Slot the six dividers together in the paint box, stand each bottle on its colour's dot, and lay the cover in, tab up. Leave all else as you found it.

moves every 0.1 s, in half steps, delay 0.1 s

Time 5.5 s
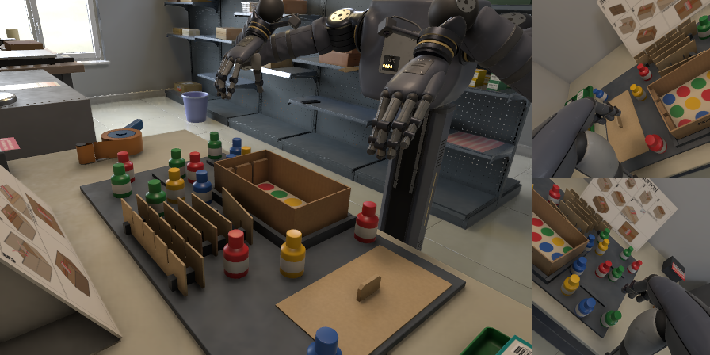C524 R487545496500600500430500428096t515488623i521606624m504606625r487607622l472604602e484533583 L554545399500600500569500572096t515512623i521394624m504394625r487393622l472396602e641535407

hold
B501500495
B505500483
R499500502 B510500465
L494500501 B514499449
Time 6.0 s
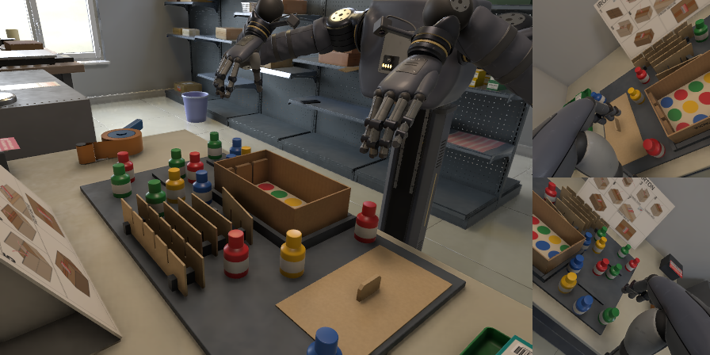C524 R485545500500600500427500432096t515488623i521606624m504606625r487607622l472604602e485533588 L546545401500600500573500569096t515512623i521394624m504394625r487393622l472396602e634535405

L492502502 B517499437
R498502503 B519499432
B519499432
L502498501 B518499435
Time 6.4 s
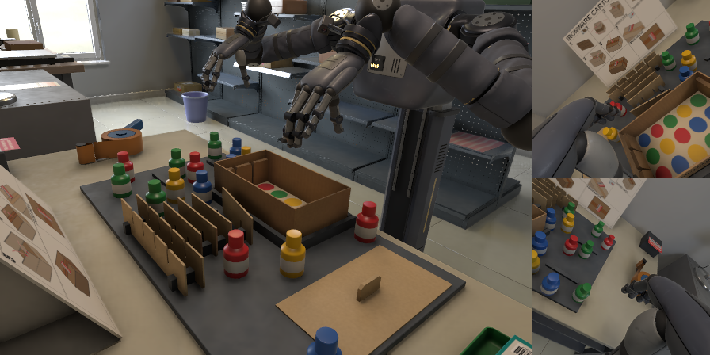C524 R473546522500600500415500447096t515488623i521606624m504606625r487607622l472604602e491533607 L514545412500600500585500553096t515512623i521394624m504394625r487393622l472396602e601535398

B515499443
B512499456
L503500499 B508500472
hold
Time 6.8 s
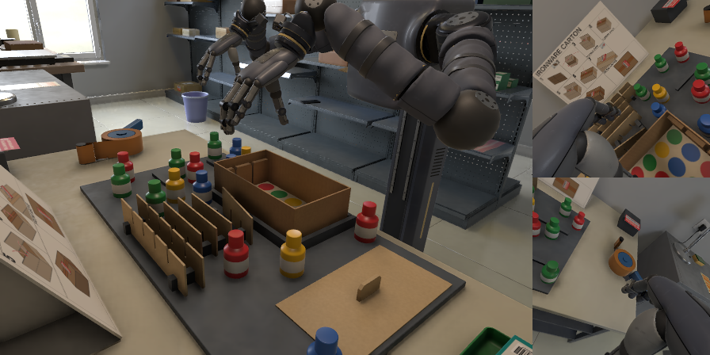C524 R468546537500600500409500459096t515488623i521606624m504606625r487607622l472604602e498533620 L494545423500600500591500541096t515512623i521394624m504394625r488393622l472396602e578535398

R503498495 L506500494
hold
hold
R497500501
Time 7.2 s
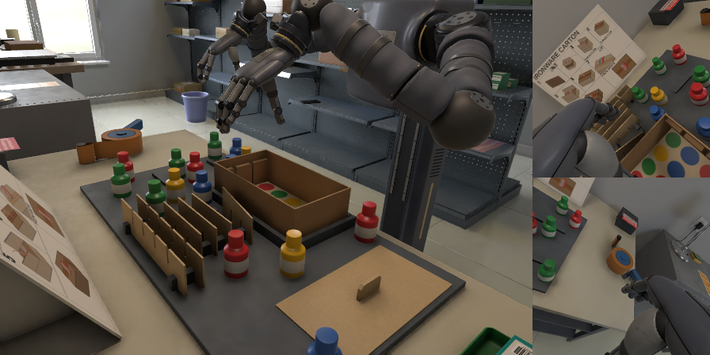C524 R469546537500600500409500459096t515488623i521606624m504606625r487607622l472604602e498533620 L495545423500600500591500541096t515512623i521394624m504394625r487393622l472396602e579535398

hold
hold
hold
hold
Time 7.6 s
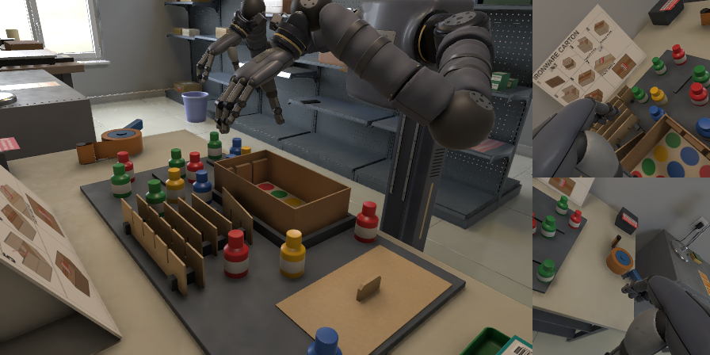C524 R468545537500600500409500459096t515488623i521606624m504606625r487607622l472604602e498533619 L495545423500600500591500541096t515512623i521394624m504394625r487393622l472396602e579535398

Lr500503501
Li501500500m501500500r500525500l501510505
Li502500500m502500500r501555484l504540505
Li502500500r502557458l507562483
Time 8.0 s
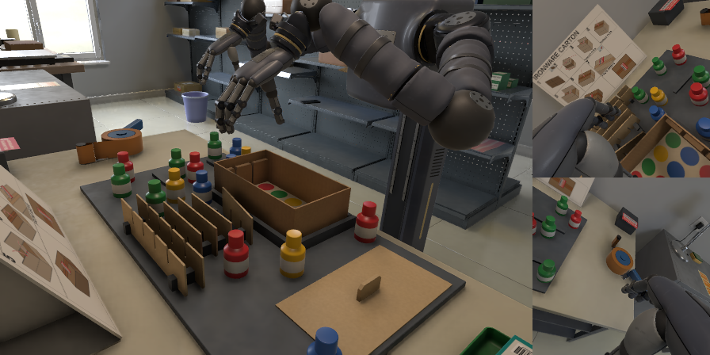C524 R468545537500600500409500459096t515488623i521606624m504606625r487607622l472604602e498533619 L494545423500600500591500541096t515512623i523395624m505394625r488439613l475426609e579535398

Lr502535448l506549456
Lr501511464l503521457
Ll500501478
Lr500500496l500500495
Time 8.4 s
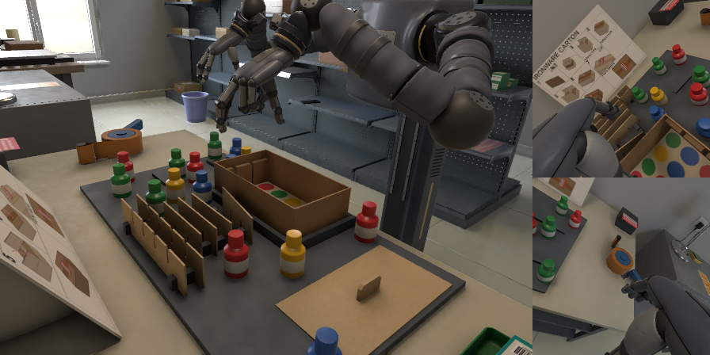C524 R468546537500600500409500459096t515488623i521606624m504606625r487607622l472604602e498533619 L494545423500600500591500541096t515512623i523394624m506394625r490460567l478461563e579535398

L499500497t500495501i500508501m500505500l500500496
L489506488500498500500t500488501i500515501m500512500
L477512473499496502500t500487501i501514500m500512500
L459520453498492503500t500487500i501511500m500512500
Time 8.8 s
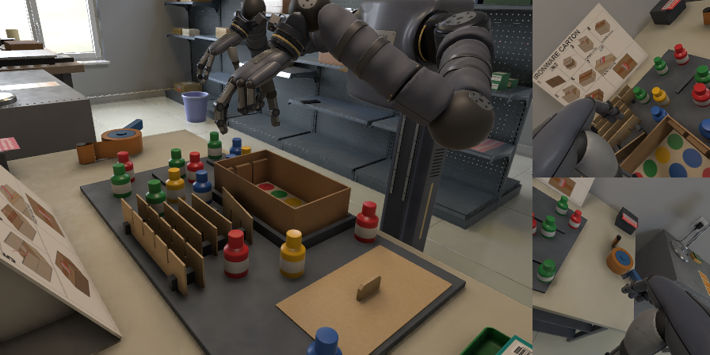C524 R468545537500600500409500459096t515488623i521606624m504606625r487607622l472604602e498533619 L491547419500600500590501543076t515499624i524410625m506406625r490460566l478461560e578536398

L446526437497490505500t500488500i500512500m500512500
L438530430497488505500t500487500i500513500m500512500
L438530427497488505500t500488500i500512500m500512500
L437530429497488505500t500489500i500512500m500512500
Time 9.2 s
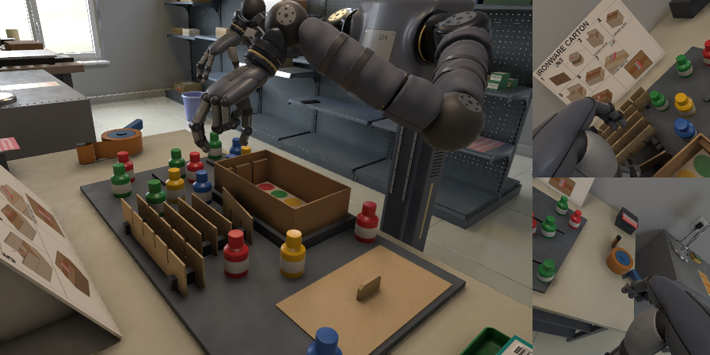C524 R468545537500600500409500459096t515488623i521606624m504606625r487607622l472604602e498533619 L478553404497600498586504550045t515484624i524426625m506422625r490460566l478461560e574537400

L438530427496488507500t500490500i500512500m500512500
L438530427496488507500t500491500i500511500m500512500
L437528429496488507500t500490500i500506500m500511500
L438528430497488505500t500491500i500503500m500505500
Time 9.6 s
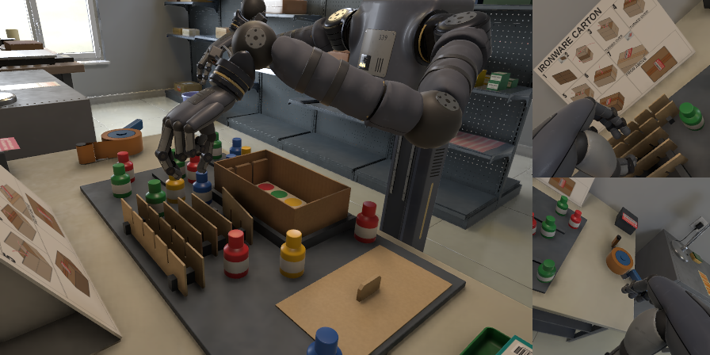C524 R468545537500600500409500459096t515488623i521606624m504606625r487607622l472604602e498533619 L465559389494600495581508558020t515472625i524438626m506437626r490460566l478461560e566536404

L442528435497490505500t500496500m500503500
L455520448497492505500i500502500
L472514467497494505500t500495498i499504499m500505498r500500499l501499499
L487504484t500498500i499500500m500501500r501500500l501500500
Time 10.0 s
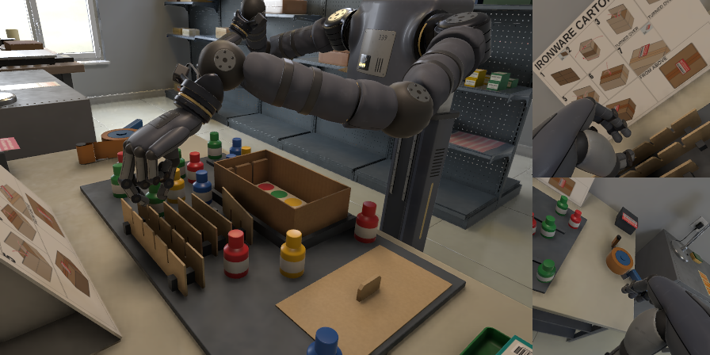C524 R468546537500600500409500459096t515488623i521606624m504606625r487607622l472604602e498533619 L456564379492599494578510562011t515467624i523441625m506440625r490460566l479461559e558534409

Li500499500
hold
hold
L500516500r499500500
L500532500e503508499
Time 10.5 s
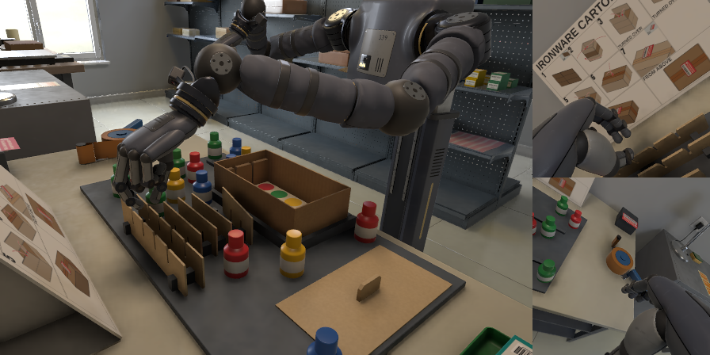C524 R468545537500600500409500459096t515488623i521606624m504606625r487607622l472604602e498533619 L456564379491599493578511562013t515467625i524439625m506439625r491460566l479461560e558534410

L500540500
L500534500
L500522500
hold
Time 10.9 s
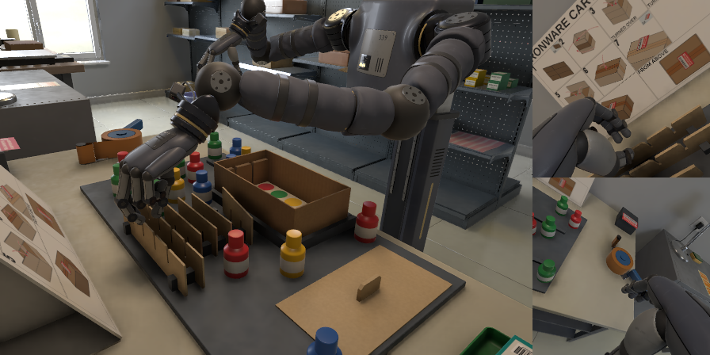C524 R468546537500600500409500459096t515488623i521606624m504606625r487607622l472604602e498533619 L456572379491599493578511562013t515467625i524439625m506439625r490460566l479461560e558537410

hold
hold
L500510500t500495500i500505500m500505500
L500522500501498498500
L500526500t500495500i500505500m500506500
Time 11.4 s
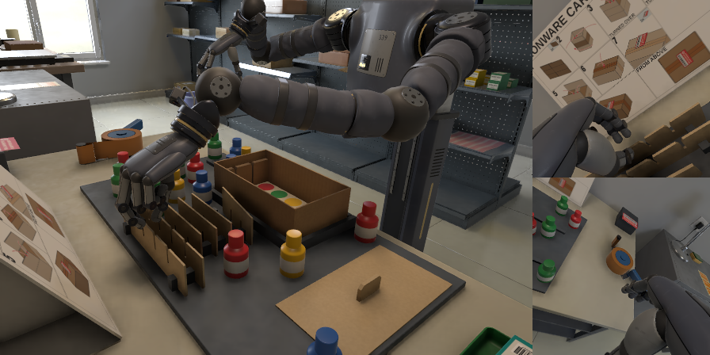C524 R468545537500600500409500459096t515488623i521606624m504606625r487607622l472604602e498533619 L456573379491599493578511562008t515465625i524442626m506442626r490460566l479461560e558537411

L500520500500500500500t500495500i500505500m500506500
L500512500t500495500i500505500m500506500
Lt500499499i500501499m500501499
Lt500497498i499501499m500501498r500500498l500499499
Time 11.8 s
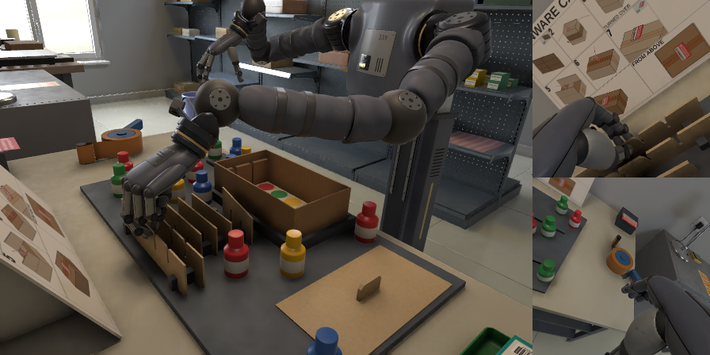C524 R469545537500600500409500459096t515488623i521606624m504606625r487607622l472604602e498533619 L456576379491599493578511562000t515462625i524447626m506447626r490460566l479461560e558538411

Ll500499498
Lr500500497l500500498
L500498500r500499498l500500498
L500482500
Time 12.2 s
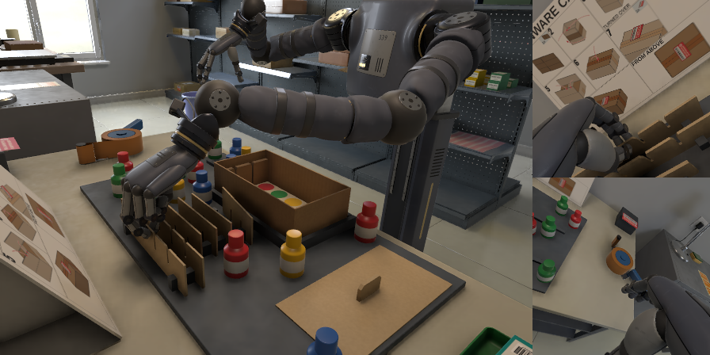C524 R468546537500600500409500459096t515488623i521606624m504606625r487607622l472604602e498533619 L456577379492599493578511562000t515461624i523446625m506446625r490460564l479461558e558538411

L500458500
L503424502
L513404509
L533406527500504500500
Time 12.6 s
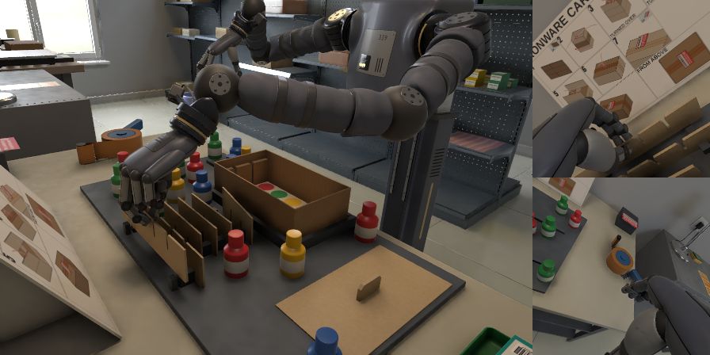C524 R468546537500600500409500459096t515488623i521606624m504606625r487607622l472604602e498533619 L456566379492599493578511562000t515461624i523446625m506446625r490459563l478461557e558534409

L553426543500506500500e546492463
L573456556500506500500e563506460
L584482565501506498500e569518464
L588496570501508498500e570522470
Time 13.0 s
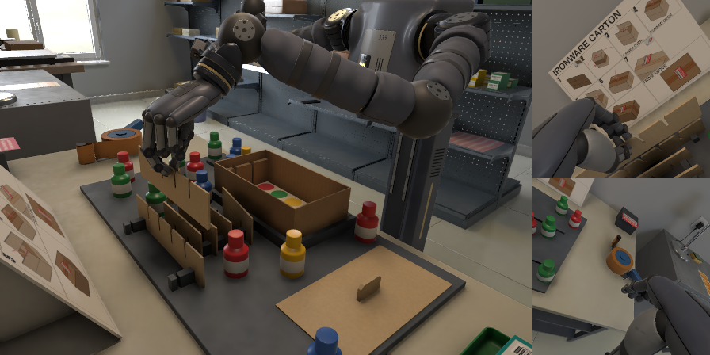C524 R468545537500600500409500459096t515488623i521606624m504606625r487607622l472604602e498533619 L471552391491599493580512559000t515461624i523446625m506446625r490459563l478461557e571535401

L588502570501508498500e568518473
L588502570501508498500
L588502570501508498500
L588502570501508498500
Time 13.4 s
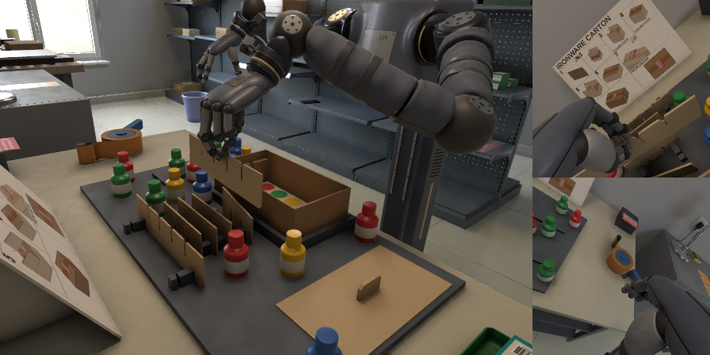C524 R468546537500600500409500459096t515488623i521606624m504606625r487607622l472604602e498533619 L487551404490599493583512555000t515461624i523446625m506446625r490459563l478461557e585538396

L584504565501508498500
L562510551
L538516533504504498500
L517514514
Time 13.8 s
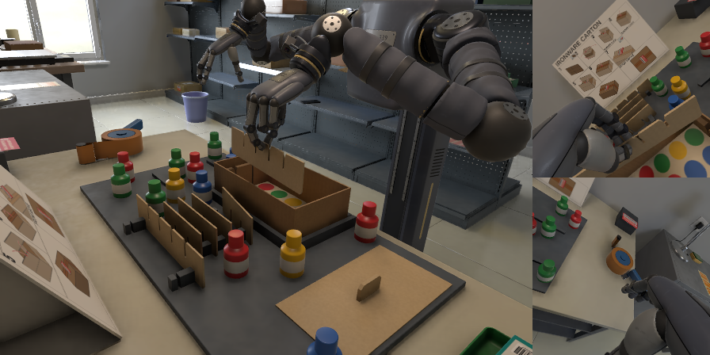C524 R469545537500600500409500459096t515488623i521606624m504606625r487607622l472604602e498533619 L502553416490599494585512551000t515461624i523446625m506446625r490459563l478461557e594539395

hold
hold
hold
L499502502501502498500
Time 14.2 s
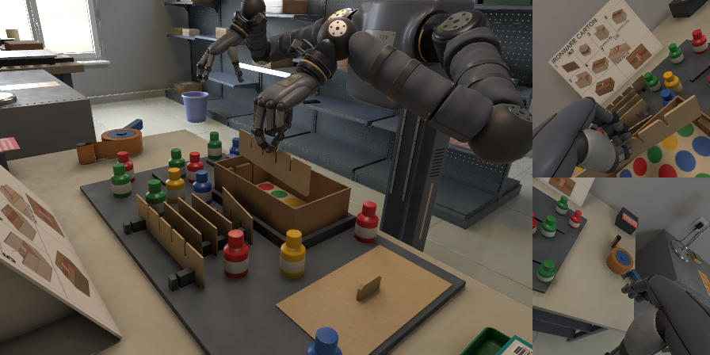C524 R468545537500600500409500459096t515488623i521606624m504606625r487607622l472604602e498533619 L503554417491599495586510550000t515461624i523446625m506446625r490459563l478461557e594540394

L497506501504504498500
L498516499504504498500
L501526498503500499500
L500526500500484500500
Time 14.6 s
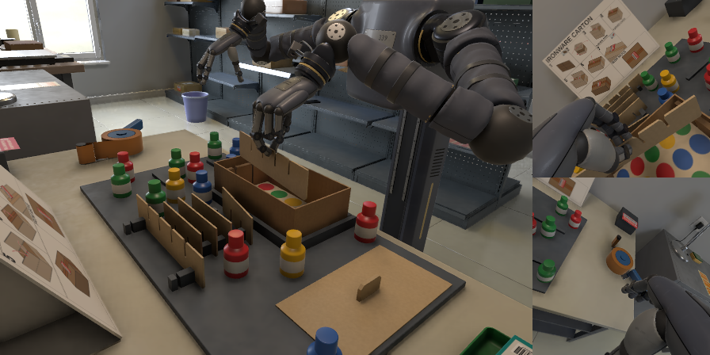C524 R468546537500600500409500459096t515488623i521606624m504606625r487607622l472604602e498533619 L503557417492600497587508549000t515461624i523446625m506446625r490459563l478461557e595541395

L500520500499472502500
L499520502499478502500
L501524503
L502516501
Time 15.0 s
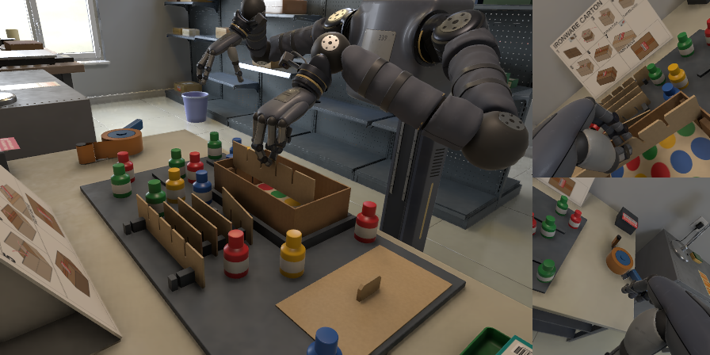C524 R468546537500600500409500459096t515488623i521606624m504606625r487607622l472604602e498533619 L503562417492600496579509561000t515461624i523446625m506446625r490459563l478461557e593544396

hold
hold
hold
L500508500t501495499i500502499r500500499
L500520500t501489497i499505498m500505498l501500499
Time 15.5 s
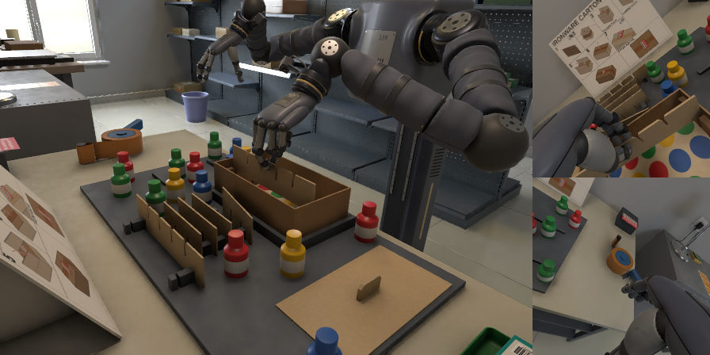C524 R468546537500600500409500459096t515488623i521606624m504606625r487607622l472604602e498533619 L503563417492600496579509560000t515461624i523446625m506446625r490459563l478461557e594544396

L500532500t502483494i498508497m500508497r500500497l501499498e509504501
L500538500t502481493i498509497m499509496l501499498
L500540500i498510496r500500497l500499498
L500538500m499509495r500499497l500500498
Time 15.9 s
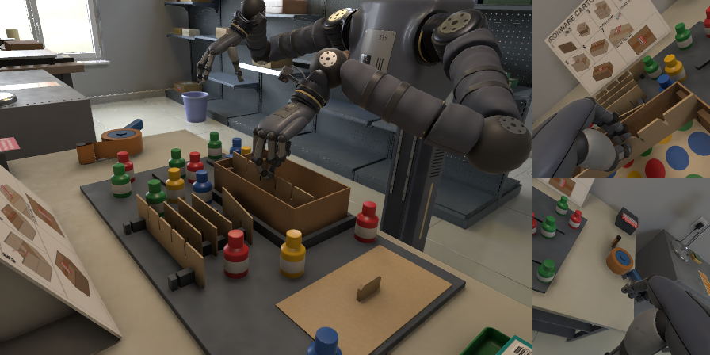C524 R468545537500600500409500459096t515488623i521606624m504606625r487607622l472604602e498533619 L503570417492600496579509560000t515459624i523446625m506447625r490459560l479460555e596546397

L500530500l500500498
L500522500r500499498l500499498
L500510500
hold
